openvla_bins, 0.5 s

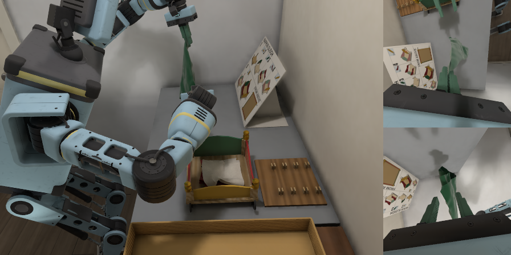R 10 -114 1095, -10 -16 98, -99 14 -8, 40. L -12 -339 1145, 29 83 48, -88 4 47, 2. Base. Camera 1527, -7 -81 -58

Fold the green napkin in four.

135 123 132 128 113 118 93 138 127 128 132 163 152 0 128 128 128
